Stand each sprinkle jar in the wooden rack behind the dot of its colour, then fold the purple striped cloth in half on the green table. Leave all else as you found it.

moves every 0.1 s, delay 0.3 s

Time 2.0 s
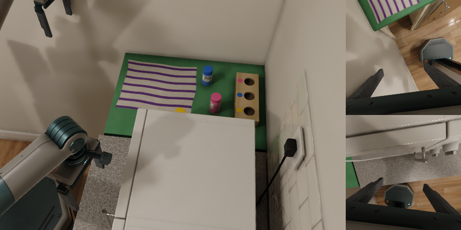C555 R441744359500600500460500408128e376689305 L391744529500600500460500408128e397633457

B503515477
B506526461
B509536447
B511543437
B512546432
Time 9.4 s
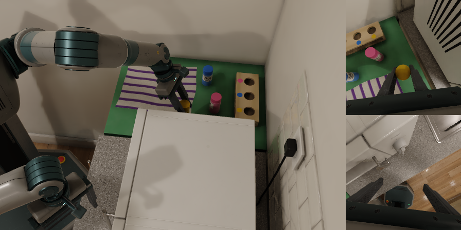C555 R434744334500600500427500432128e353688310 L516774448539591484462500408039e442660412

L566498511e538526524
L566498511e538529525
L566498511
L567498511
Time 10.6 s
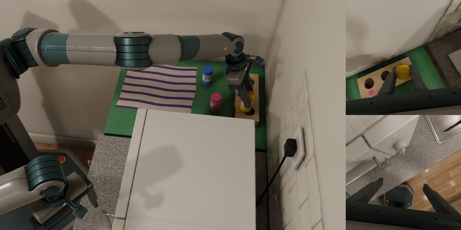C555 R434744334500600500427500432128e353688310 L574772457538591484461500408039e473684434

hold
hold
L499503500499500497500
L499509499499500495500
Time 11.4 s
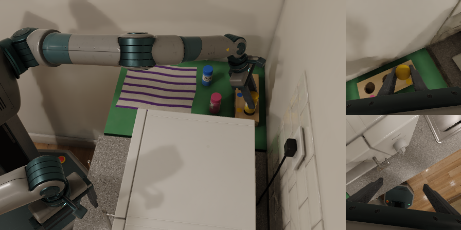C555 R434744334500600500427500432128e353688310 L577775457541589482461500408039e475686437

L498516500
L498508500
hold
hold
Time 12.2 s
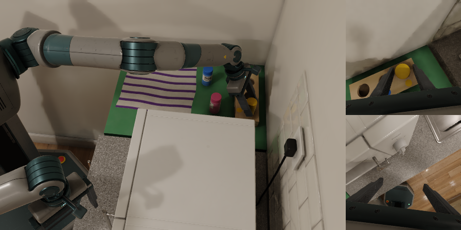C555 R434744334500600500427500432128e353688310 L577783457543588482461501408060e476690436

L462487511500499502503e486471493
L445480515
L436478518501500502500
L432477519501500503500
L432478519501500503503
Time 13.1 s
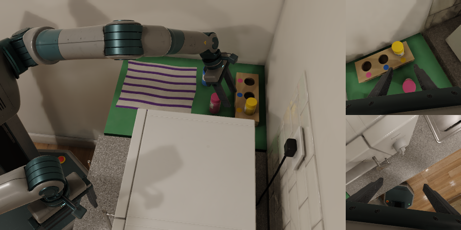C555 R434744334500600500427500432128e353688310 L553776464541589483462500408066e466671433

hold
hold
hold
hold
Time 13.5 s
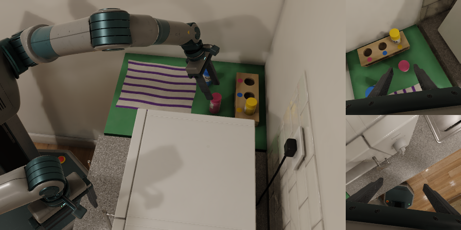C555 R434744334500600500427500432128e353688310 L539771468540590484462500408066e459662432

hold
hold
L503511497
L509524494e513518501
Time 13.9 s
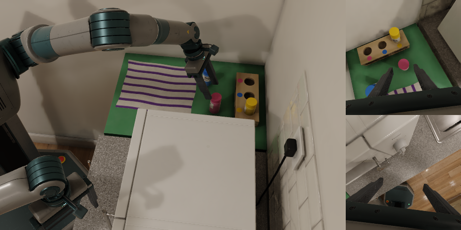C555 R434744334500600500427500432128e353688310 L538771468539591484462500408066e459662432

L513533493
L514534493
L512530494
L509524495
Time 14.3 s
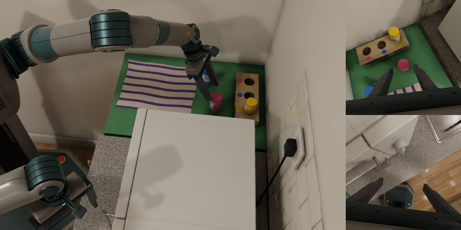C555 R434744334500600500427500432128e353688310 L539774468539591484462500408066e461664431

L505515497
hold
L500502499
L499500500500500499460
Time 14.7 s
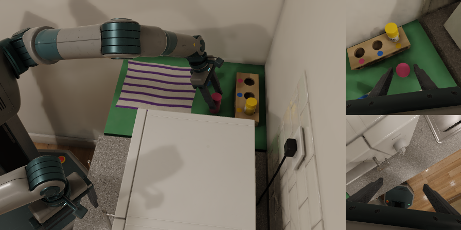C555 R434744334500600500427500432128e353688310 L544784466539591484462500408066e465671432

L499499500500500500460
L499498500500500500460
L499498500500500500461
hold
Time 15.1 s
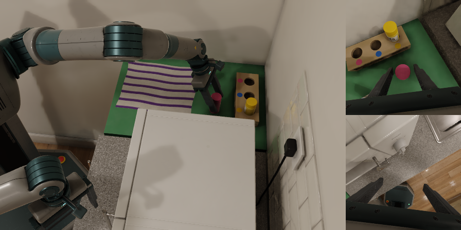C555 R434744334500600500427500432128e353688310 L545786465539591484462500408065e466673432

hold
hold
L498498500
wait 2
L499479501
L502462503
L513453512
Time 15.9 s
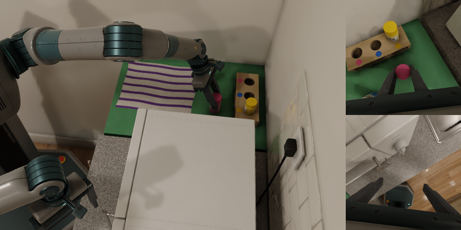C555 R434744334500600500427500432128e353688310 L545786465539591484462500408039e466673432

L525458522
L538472533
L547485540
L552494543e531528545
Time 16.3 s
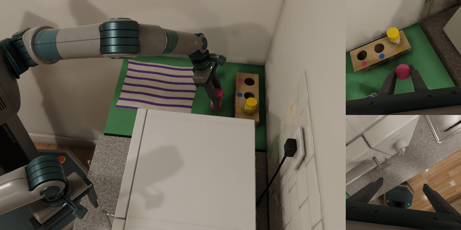C555 R434744334500600500427500432128e353688310 L546778466539591484462500408039e464669432

L552497543
L550497543
L547497540
L542500536
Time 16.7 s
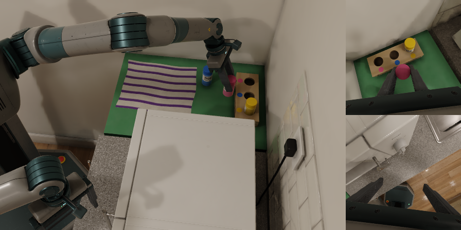C555 R434744334500600500427500432128e353688310 L559772477538591484461500408039e471674442

L535503529
L523503520
hold
hold
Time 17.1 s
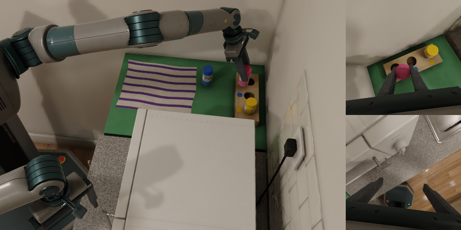C555 R434744334500600500427500432128e353688310 L575772489538591484462500408039e480684457

hold
hold
L499499500
L499500500
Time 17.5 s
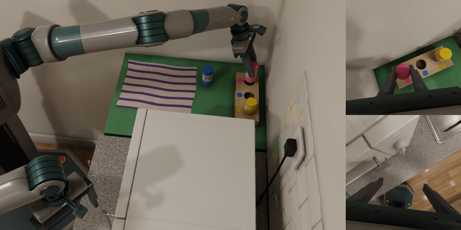C555 R434744334500600500427500432128e353688310 L581773494539591484462500408039e483690464

L499505500
L499510500
L499516500
L499520500
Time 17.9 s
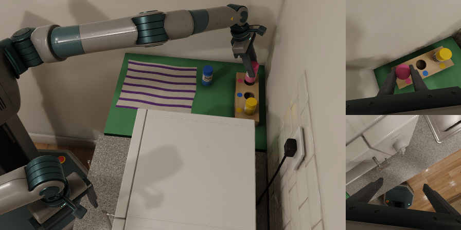C555 R434744334500600500427500432128e353689310 L581773494539591484462500408039e483690464

L499522500
L498521500500500500521
L498514500
L498507500
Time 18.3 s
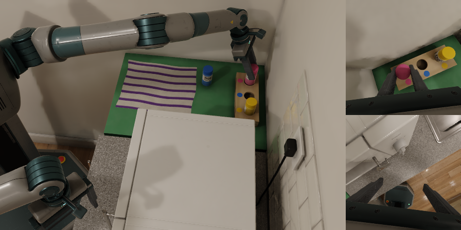C555 R434744334500600500427500432128e353689310 L582778494539591484462500408039e484693464

hold
hold
hold
L497480500
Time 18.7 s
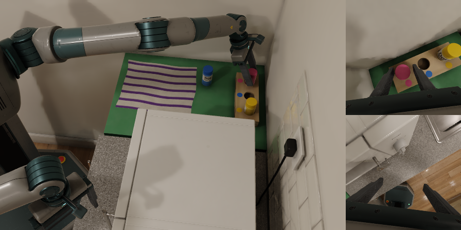C555 R434744334500600500427500432128e353689310 L582783494539591484462500408060e484696464

L493463501
L480454503
L463457506500500500503
L447472509e480451484
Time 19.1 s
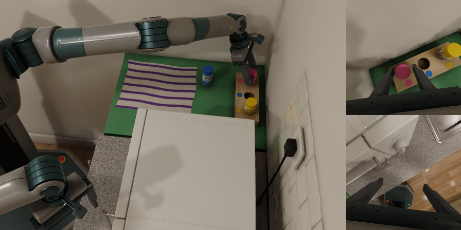C555 R434744334500600500427500432128e353689310 L582782494539591484462500408060e484696465

L438485511
L432496512
L430501512
L429502512
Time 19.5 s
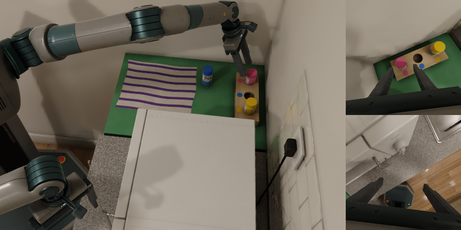C555 R434744334500600500427500432128e353689310 L571770496539591484462500408063e480683461

L429503512500500500503
L433503511
L439503510
L457501507
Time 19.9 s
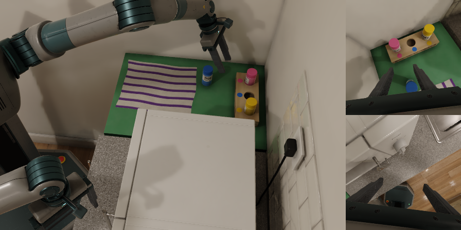C555 R434744334500600500427500432128e353689310 L551770500540590484462500408064e473669458

L475500504
hold
L495500501
hold
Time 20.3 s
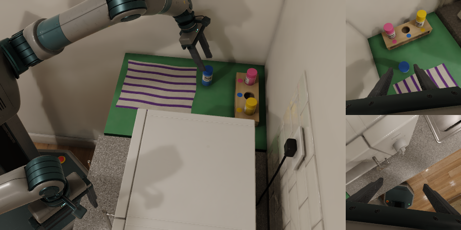C555 R434744334500600500427500432128e353689310 L534771503540590484462500408066e467660458

hold
L503511498
L509524496500501501500e513518504
L514533494
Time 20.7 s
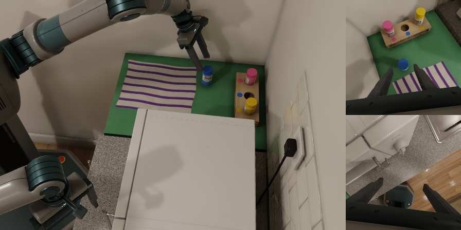C555 R434744334500600500427500432128e353689310 L532771503540590484462500408066e467659458

L515534494
L513530494
L509524495
L505515497
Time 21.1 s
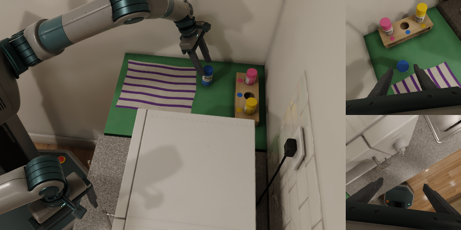C555 R434744334500600500427500432128e353689310 L535778502538591483461500408066e469663459

hold
hold
L499500500500500500460
L499499500500500500460
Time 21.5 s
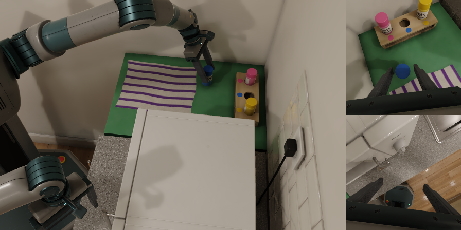C555 R434744334500600500427500432128e353689310 L538786501538591484461500408066e473669460

L499499500500500500460
L499499500500500500490
L499499500500500500490
L499499500500500499490
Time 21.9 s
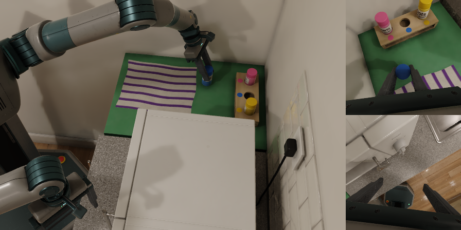C555 R434744334500600500427500432128e353689310 L539786501538591484461500408039e474670460

hold
hold
hold
hold
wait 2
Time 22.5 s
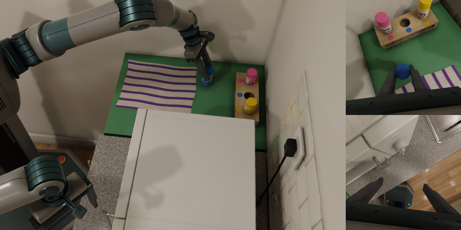C555 R434744334500600500427500432128e353689310 L539786501539591484461500408039e474670460

L500480499
L503463497
L515454489
L529458481
L543472473
L552485468
L557493464500500500500e513530485
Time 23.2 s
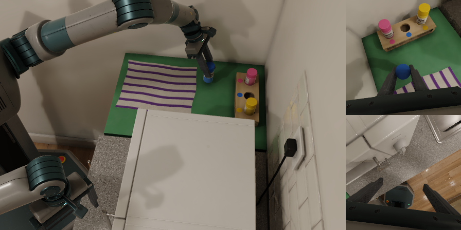C555 R434744334500600500427500432128e353689310 L540779500539591483461500408039e471666458

L557497463e515534489
L555497464
L552498466
L546501470
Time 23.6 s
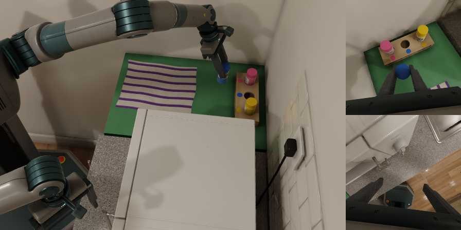C555 R434744334500600500427500432128e353689310 L555772490538591484461500408039e473671452

L538504474
L525504483
hold
hold
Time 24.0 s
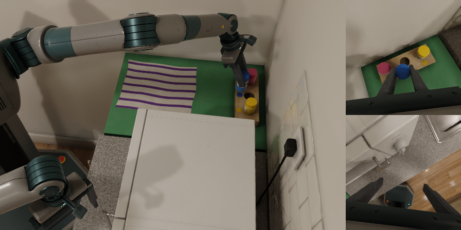C555 R434744334500600500427500432128e353688310 L572772480538591484461500408039e477682450

hold
hold
hold
hold
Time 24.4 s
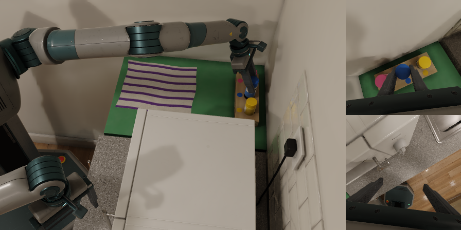C555 R434744334500600500427500432128e353688310 L579774475538591484461500408039e479687450

hold
L499502501
L500506501
L500513501
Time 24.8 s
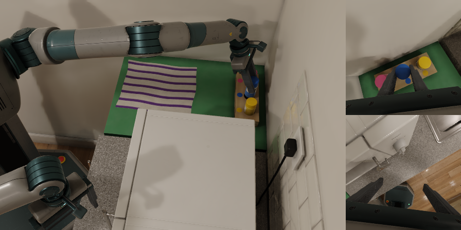C555 R434744334500600500427500432128e353689310 L579774475538591484461500408039e479687450

L499518501
L499521500
L498521500500500500521
L498515500
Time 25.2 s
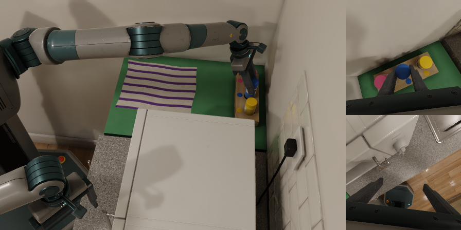C555 R434744334500600500427500432128e353689310 L579777475538591484461500408039e480689450

hold
hold
hold
hold
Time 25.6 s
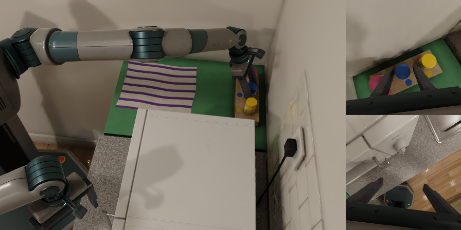C555 R434744334500600500427500432128e353689310 L579783475538591484461500408060e481693450

R498503509500499500494 L498478500
R498507519501499501487 L497457500
R497512529501498501500 L490439498
R496514534501498501492 L479434495e482457488
R496515537501498501500 L463444490501500501500e475453477
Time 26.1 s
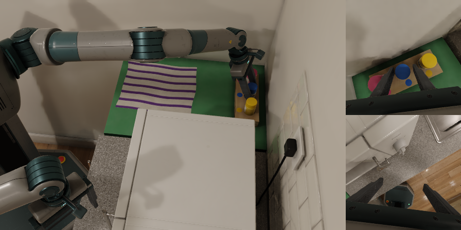C555 R434744335500600500427500432121e353689310 L579783475538591484461500408060e481693450

R497515537502497501493 L450459486502501503496
R497516537502497502500 L439478484504503507500
R498516538502497502493 L433493483506505511496
R498516538 L429503482507506512500
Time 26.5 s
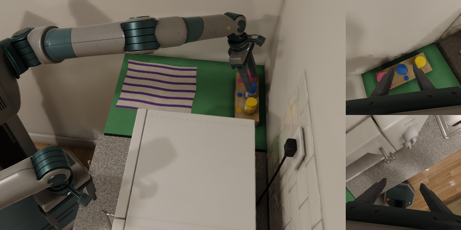C555 R434748344499600501428499430107e356690312 L575765474538591484461500408060e475680447

R498515538502498501492 L426509481506506512500e472487459
R497515538502497501500 L424510480506506511500e470487459
R496515538502497501493 L422511479506505511496e468488460
R496516538502497502500 L422511479506505510500e467492459
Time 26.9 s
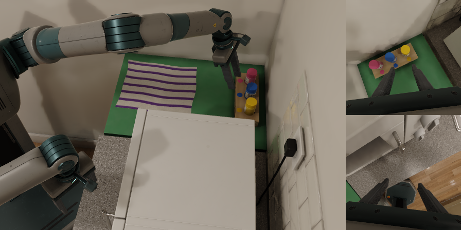C555 R434754356496600503430499428093e360692315 L556760469530594487457501410055e466670435

R497516538502498502493 L423512479505505510500e466494459
R498516538502498502500 L423512480505505511500e466497460
R498515538502498501492 L423512480505505511497e465498461
R497516538501497501500 L422512480506505511500e463500461
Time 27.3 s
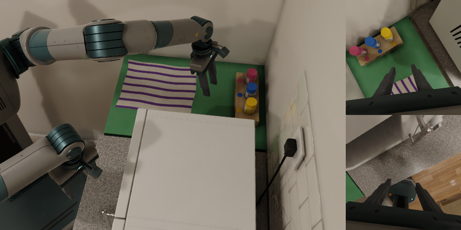C555 R433759367495600504432500426078e365695318 L533763463520598492452502412051e455664423

R497516538501497501493 L422511480506505510500
R497516538502497501500 L422511480506505510500
R497516538502498501492 L422511480505505510496
R497516538502498501500 L422511480505505511500e458507465
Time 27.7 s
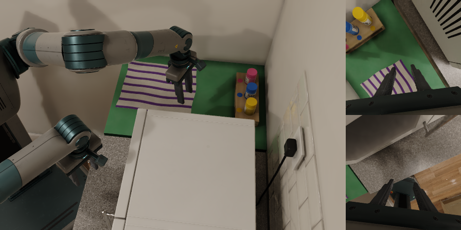C555 R433764379493600506434499425063e371698323 L510767457510599496448502415048e444662411

R497515536502498501500 L426511481505504510500e458506469
R498510527501498501500 L445508487504503508500e470496485
R498505516 L467504492e484485503
Le497476518
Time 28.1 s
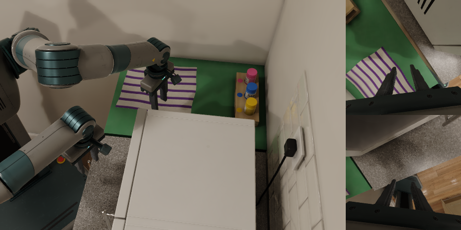C555 R433769391491599507436500423048e376701329 L486771451500600502443502418044e430662400

Le503472525
R499500502500500500494 L494500499e503473525
R498504510501499500500 L477502494501502503500e492480513
R497507518 L460505489503503504500e480487501
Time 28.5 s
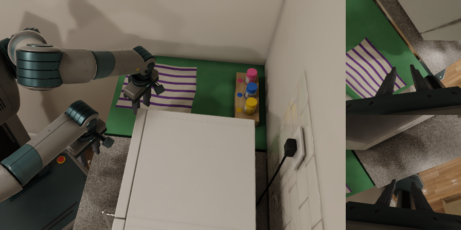C555 R433772398490599508438500422048e380703333 L473773448494600505441501419044e422659398

R497507518501499501500 L461504489503503504500
L473502493
hold
hold
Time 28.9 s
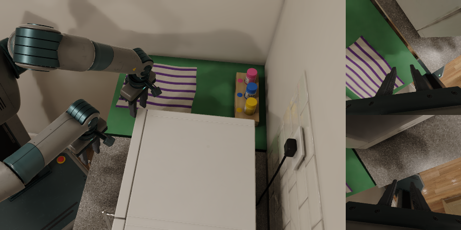C555 R433773400490599508438500422042e381703334 L468774446492599506440500420044e421651404

hold
hold
hold
hold
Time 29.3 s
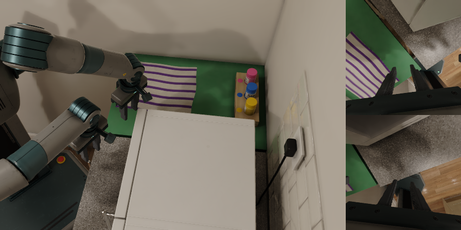C555 R432774403489599508438500421042e382704336 L462774445490599509439500421044e417650403

hold
hold
hold
hold
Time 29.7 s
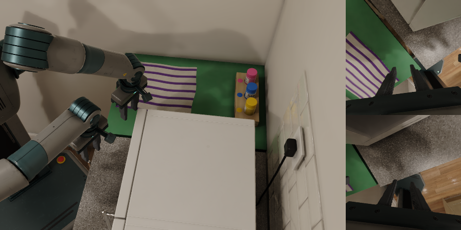C555 R432774403489599509438500421042e382704336 L461774445489599509439500421044e417650403

R497498500 L499500500
hold
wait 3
Le503498504
Le505491512
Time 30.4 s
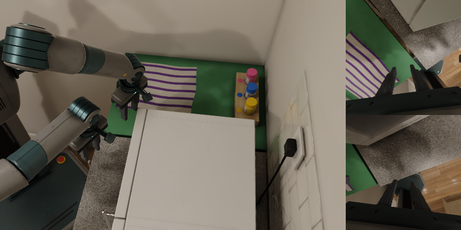C555 R432774403489599509438500421042e382704335 L462775445489599509439500421044e417650403

Le508485520
hold
hold
hold
hold
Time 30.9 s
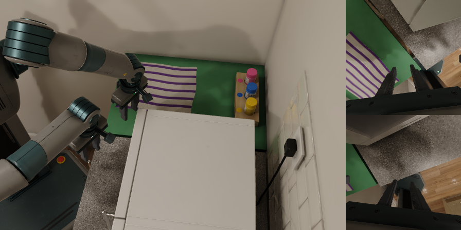C555 R432774403489599509438500421042e382704335 L462775445489599509439500421044e418648406

L499499500500500500500
Le502500502
hold
L498499500
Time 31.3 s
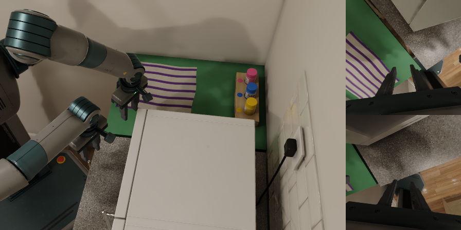C555 R432774403489599509438500421042e382704335 L462775445489599509439500421044e419646408

B500500503
B500501512
B501503526
B501505540
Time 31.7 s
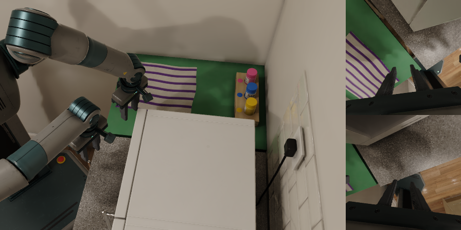C555 R432774403489599509438500421042e382704335 L462775445489599508439500421044e419645409

B502506553
B502507563
B502508570
B501508574
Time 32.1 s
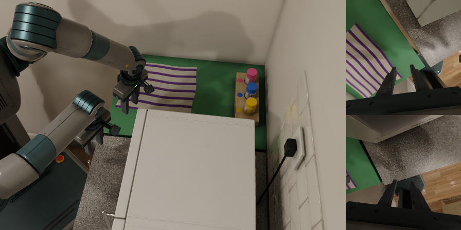C555 R435774408488599508442500418042e390704340 L462774452489599508443500418044e422645416

B502508575
R498499500 B502508572
B502507567
B501506558
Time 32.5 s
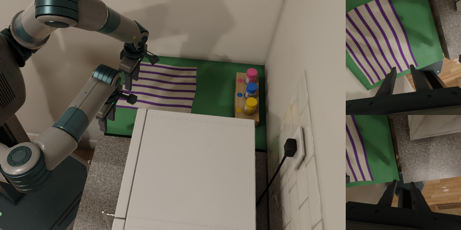C555 R443774432487599506459500409042e413704357 L462775480487599506459500409044e429645438

B501505547
B501504534
B501502520
hold
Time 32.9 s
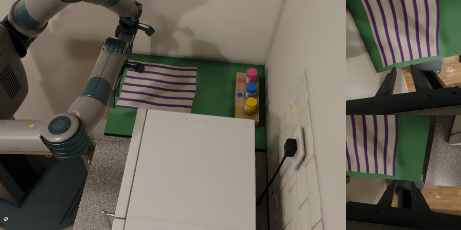C555 R446774461486599502481499402042e432704378 L454775512486599502481500402044e432645461

hold
hold
hold
hold
